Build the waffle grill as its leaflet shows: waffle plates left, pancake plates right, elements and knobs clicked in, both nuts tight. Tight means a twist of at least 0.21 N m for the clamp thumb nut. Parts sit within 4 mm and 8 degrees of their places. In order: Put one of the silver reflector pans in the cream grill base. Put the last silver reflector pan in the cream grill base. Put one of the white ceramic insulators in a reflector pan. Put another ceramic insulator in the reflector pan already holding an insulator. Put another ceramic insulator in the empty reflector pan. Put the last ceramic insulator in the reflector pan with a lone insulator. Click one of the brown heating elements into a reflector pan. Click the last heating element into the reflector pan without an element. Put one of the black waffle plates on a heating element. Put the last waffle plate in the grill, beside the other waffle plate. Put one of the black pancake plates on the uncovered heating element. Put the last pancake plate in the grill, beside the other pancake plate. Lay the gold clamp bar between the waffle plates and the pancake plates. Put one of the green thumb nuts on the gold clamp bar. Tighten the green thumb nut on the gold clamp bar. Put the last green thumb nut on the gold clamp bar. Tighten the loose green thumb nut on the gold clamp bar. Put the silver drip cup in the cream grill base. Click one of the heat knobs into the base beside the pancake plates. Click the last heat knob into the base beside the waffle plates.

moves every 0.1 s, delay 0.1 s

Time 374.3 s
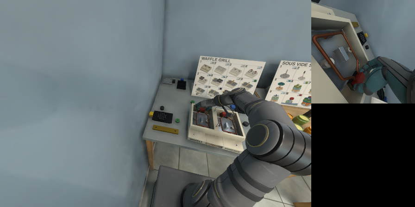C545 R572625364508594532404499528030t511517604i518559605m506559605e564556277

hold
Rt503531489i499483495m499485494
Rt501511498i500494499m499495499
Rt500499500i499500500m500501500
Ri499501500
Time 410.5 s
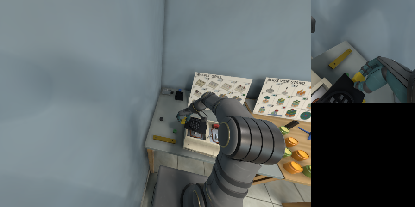C545 R542639349509600497405510529020t513521605i519554605m505553605e546553279

R503515495t500525491i500490497
hold
hold
hold
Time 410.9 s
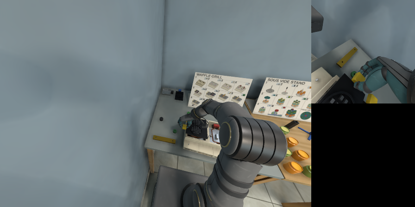C545 R544645345510599496405511529020t512521604i520554605m505554605e547553279

R503504500499501496500
R504509500499501494500
R504511500499501494500
R503509500
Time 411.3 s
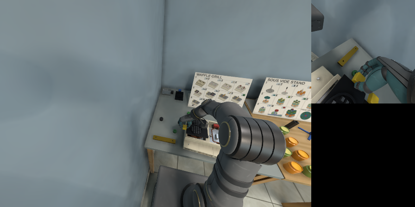C545 R545647345513599495405514530020t511521604i521554605m505554605e547553280

R501506500
R501505500t503525491
R500504500
R500503500500500500500
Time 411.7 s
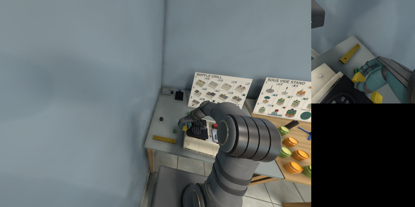C545 R545650345516599495406516530020t512521604i521554605m505554605e547554281

R500502500500501501500
R501501500501501502500
R502500500501500504500
R502499499502500504500
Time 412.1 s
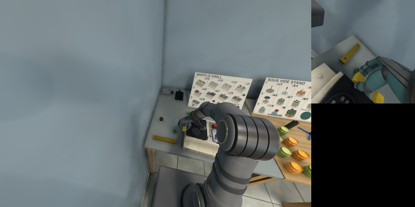C545 R545651345514599495406515531020t512521604i521554605m505554605e547554282

R502499499501500504500
R502499499501500503500
hold
hold
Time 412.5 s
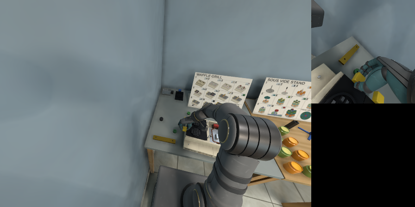C545 R546651345509600497405509531020t512521604i521554605m505554605e548554282

hold
R500500500500500500500t503519494i498493498m499492497
Rt501507498i499498499m500497499
Rt500499500i500501500m500501500
R501500500t500499500i501501500m500501500
Rt500499500i501502500m500502500
Rt500499500i500502500m500502500
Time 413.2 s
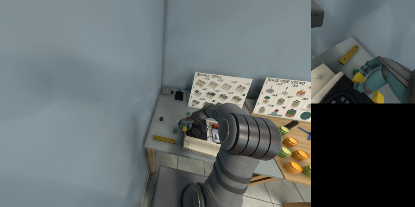C545 R546651345508600497405509531024t512519605i521556605m505556605e548555282

Rt500495500i500506500m500506500
Rt501492500i500510501m500510500
Rt501494500i500508501
Ri499505500
hold
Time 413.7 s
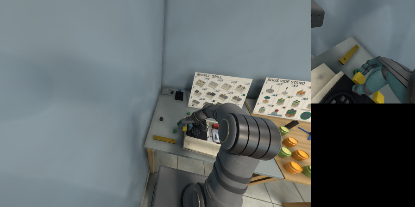C545 R546651345508600497405509531040t513513605i521565606m505565605e548555282

hold
R500498500
R500491500
R502481502
R510475511500499501500
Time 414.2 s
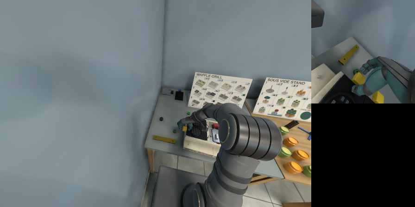C545 R546650345508600497405509531042t513512605i520566605m505567605e548554282

R519474524
R532481540500498502500
R541490552501498502500
R549497557501497503500
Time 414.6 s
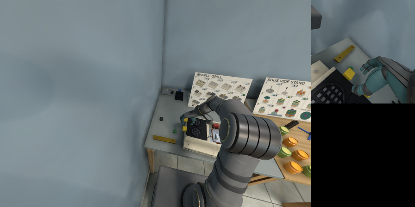C545 R550643350507600498405508530042t513512605i520566605m505567605e549556284

R553500555501497503500
R560501545501497503500
R564504533502497503500
R560517517502497502500
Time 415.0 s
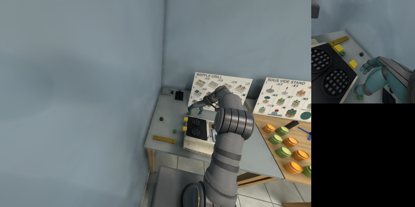C545 R569641371504600498403504526042t513512605i520566605m505567605e559571301

R549532504502497502500
R531542498
R516540498501499501500
R505527499
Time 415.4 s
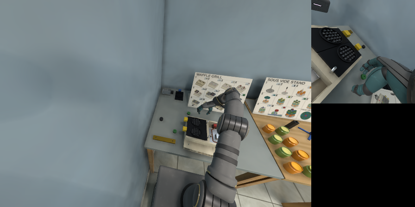C545 R586650374501600499403501522042t513512605i520566605m505567605e571588308

R501513500
hold
hold
hold
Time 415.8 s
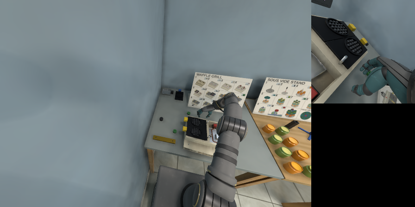C545 R588657374501600500402501522042t513512605i520566605m505567605e572591308

B501497500
B505487500
B510473499
B515459499
B518448498
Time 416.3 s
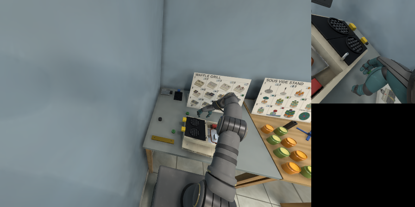C545 R588656374501600500402501522042t513512605i520566605m505567605e574591309

B521442498
B522440498
B521443499
B518450499
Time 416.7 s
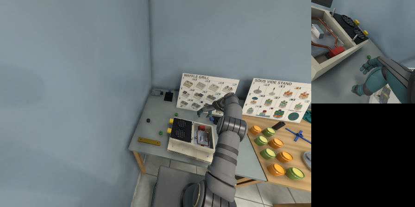C545 R588657374501600500402501522042t513512605i520566605m505567605e572591308

B514461499
B509475499
B504489499
hold
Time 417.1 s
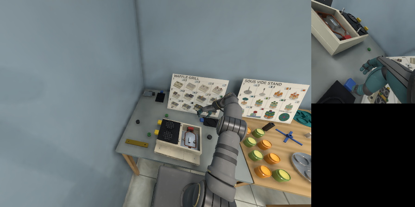C545 R587657374500600500402500522042t513512605i520566605m505567605e571591308

hold
hold
hold
R501511501
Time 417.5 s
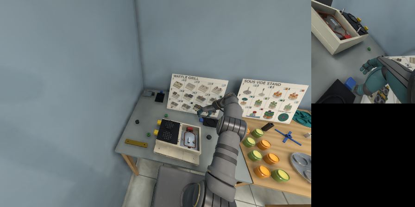C545 R588657374501600500402501522042t513512605i520566605m505567605e572591308

R502521501
R502527501500500501500
R502523501
R500518500
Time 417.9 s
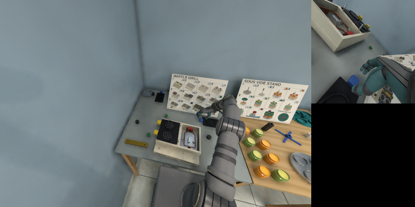C545 R588662375500600500402500522042t513512605i520566605m505567605e573594309

R500513500
R500508500
hold
hold
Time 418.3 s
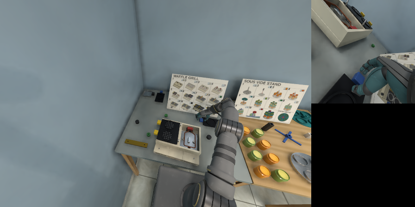C545 R588668375500600500402500522042t513512605i520566605m505567605e574598310

hold
Rt500504500i500498500m500498500
Rt500507500i500495500m500495500
hold
Rt500505500i500496500m500495500
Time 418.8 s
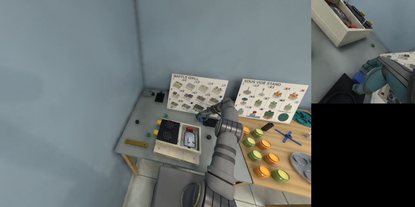C545 R588668375500600500402500522035t513516605i520563605m505563605e574598310

Rt500504500i500496500m500495500
Rt500504500i500496500m500495500
Rt500504500i500496500m500495500
Rt500505500i500496500m500495500
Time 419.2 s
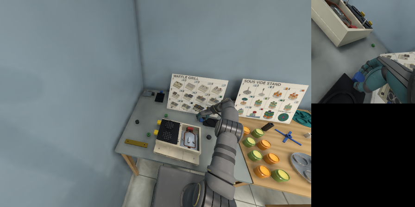C545 R588668375500600500402500522025t513521605i520558605m505558605e574598310

Rt500499500i500496500m500501500
Rt500504499i500499500m500498499
Rt501514496i499495499m500494498
Rt502523492i499491497m500489496
Rt502525491i499489496m499488495
Ri499489496m499488495
R500498500
R500488500500503500500i498489497
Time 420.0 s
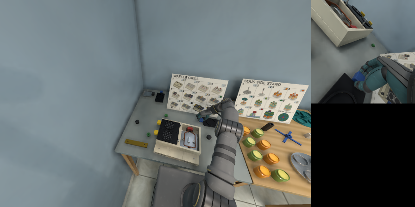C545 R588668375500600500402500522020t513523604i520556605m505556605e574598310

R500476500500507499500
R500462500500516499500
R500454499500525499500
R500449499499531499500
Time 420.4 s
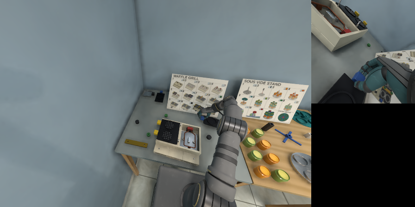C545 R588662375500600500405500530020t513522605i520555605m505555604e573591308

R500451499499533499500
R500454500499534499500
R500457500499534498500
R500459500499534499500
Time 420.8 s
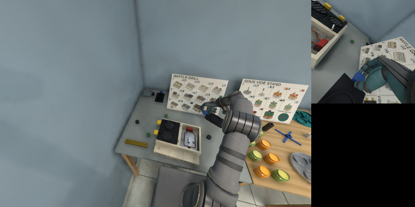C545 R588643375501600499427501568020t513522605i520555605m505555604e567574300

R500461500498533499500
R500462500498533499500
R500463500498534499500e473479481
R500463500499534499500
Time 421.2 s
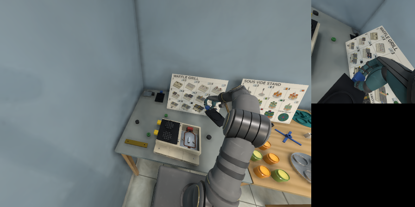C545 R588630375501600497460503592020t513522605i520555605m505555604e559563293

R499464499499534499500
R499465497499534499500
R499466494498534500500
R498468490498534500500
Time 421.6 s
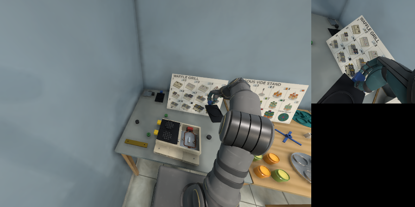C545 R588618374500600496501504600020t513522605i520555605m505555604e550557286

R496472486498533500500t503525491m500490497
R495482484499528500500
R496492483499523500500
R496499484498519500500
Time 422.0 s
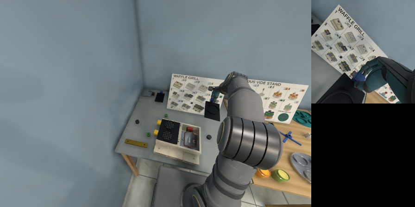C545 R587609369498600495537505593020t513522605i520555605m506555605e545553278

R496502485498517500500
R496504485499517501500
R496507486499517501500
R497508486499517501500
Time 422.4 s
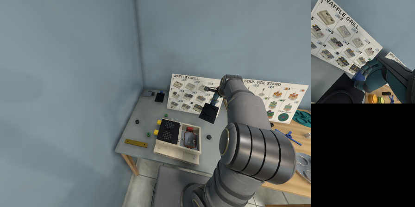C545 R585610364497600495556506582020t514522605i520555605m506555605e543551273

R496510486499518500500
R496514482499523501500
R494519479499529501500
R494523476499533501500
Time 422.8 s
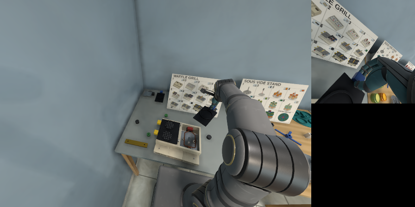C545 R584615358495600496575507566020t514522605i520555605m506555605e542550269

R493525475499534501500
R494526474499534502500
R493528474499534502500t501525490
R493530473499534502500e488502509
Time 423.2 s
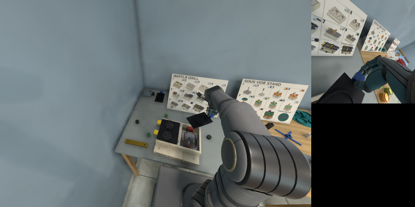C545 R581624350492600498595508531020t514522605i520555605m506555605e541550268

R492532472499534501500e485503511
R492534472500533501500
R493537475500531501500
R496535482500524502500
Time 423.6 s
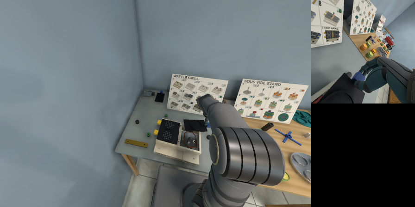C545 R578636340491600501599509491020t513523604i520555605m506555605e537551272

R498529490500516502500
R500517496
hold
R501501500
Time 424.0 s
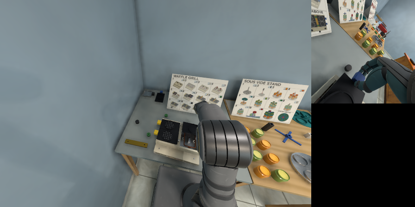C545 R577645336490599503596510472020t513523604i520555605m506555605e532553278

hold
hold
R498504500501500503500
R496508500502500505500
R496510500502500505500
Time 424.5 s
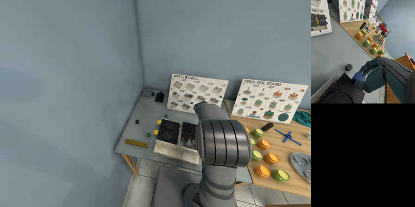C545 R577646337489599503595512473020t513523604i520555605m506555605e532554278

R498508501
R500506501
R500505501
R501504500500500501500
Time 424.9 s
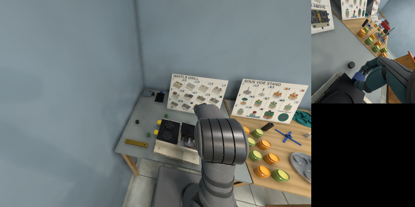C545 R576650337486599504595515473020t513523604i520555605m506555605e532554280

R501503500
R501502501500501499500
R501501502499500498500
R500500502499500496500
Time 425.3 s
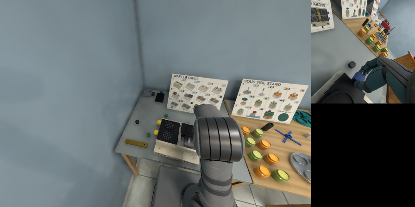C545 R576651337487599504595514472020t513523604i520555605m506555605e531555281

R499499501499500496500
R499499500499500496500
R500499500499500497500
hold
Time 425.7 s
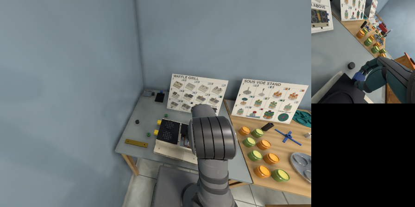C545 R575651337492600503596508472020t513523604i520555605m506555605e529556282

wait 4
R501500500
hold
hold
R501501500500500500500t501513497i500495499m499495499
Rt500501500i500499500m500499500
Rt500499500i500501500m500501500
Rt500499500i500502500m500502500
Rt500499500i500503500m500502500
Rt500498500i500503500m500503500
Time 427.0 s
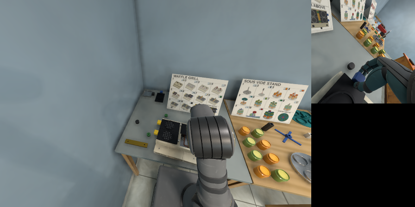C545 R576651337493600502596507472025t513520605i520557605m505557605e528556282

Rt500491499i500508500m500508500
Rt500491499i500509500m500509500
Rt500493500m500507500
Rt500497500
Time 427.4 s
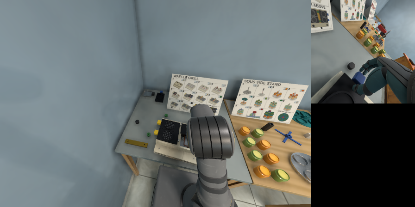C545 R576651337493600502596507472041t513512604i520566605m506565605e528556283

hold
hold
R501494500
R501486500
R500476505498495500500
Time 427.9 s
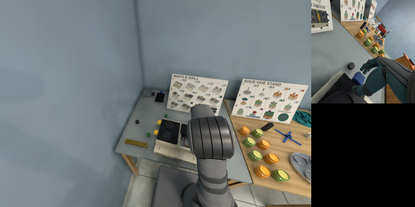C545 R576650337493600502596507472044t513511604i520567605m506567605e528556282

R498470512495486501500
R495469521492477501500
R493473527490471501500
R493479530490469500500
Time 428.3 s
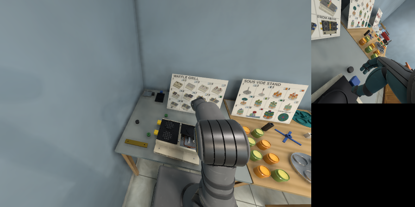C545 R574640342493600495599507490044t513511604i520567605m506567605e531554279

R493483531489469500500
R493486531490469499500
R492487530490469498500
R492488528491469496500
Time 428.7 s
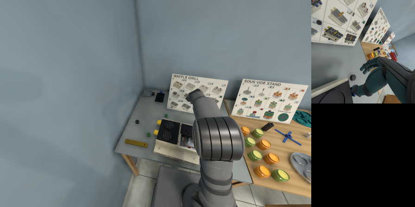C545 R572634352498598480596507526044t513511604i520567605m506567605e531555281

R492488526491469495500
R492488525491469495500
R492488525492469494500
R492489524493469493500
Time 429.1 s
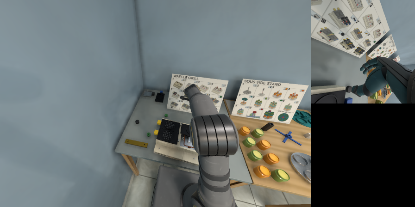C545 R569630361513595471580507560044t513511604i520567605m506567605e531556284

R492489523493469492500
R492488522494469492500
R491488522495469492500
R491488521496469491500
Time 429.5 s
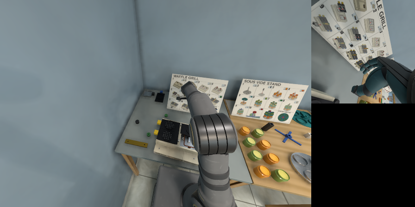C545 R567626369533590472553507585044t513511604i520567605m506567605e531557285

R490488520497469490500
R491487519497469490500
R490487519498469490500
R490486518499469490500
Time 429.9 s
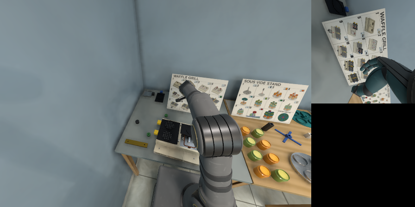C545 R564622376551584482523507597044t513511604i520567605m506567605e532556283

R490486517501469490500
R489485516502469490500
R489484516502469490500
R488483515503469490500
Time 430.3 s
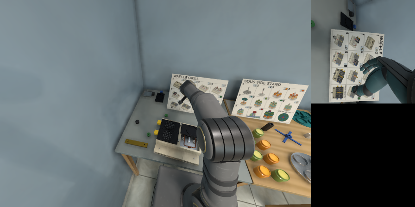C545 R560616384564576507481506598044t513511604i520567605m506567605e534554280

R487482514504469490500
R487482512505472492500
R489485509504477494500
R491487508504481495500
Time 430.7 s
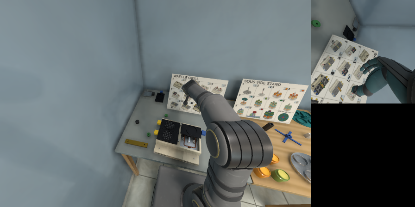C545 R555610389565567534448506585044t513511604i520567605m506567605e538552277

R492489507503483496500
R492489506503484496500
R491490506504484496500
R490490507504484496500
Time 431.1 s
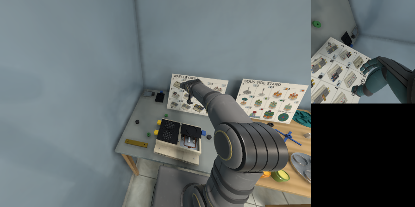C545 R552605392560562550432506573044t513511604i520567605m506567605e542552275

R490490508504484497500
R490494508504485497500
R492501506504486497500
R492508505504486497500
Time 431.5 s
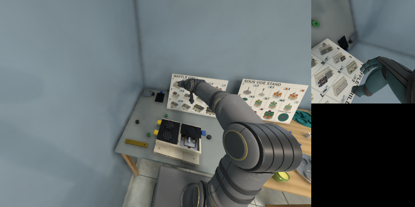C545 R548602395552557563420506560044t513511604i520567605m506567605e547552275

R493511505504487498500
R495509505503489499500
hold
R499501501501497500500
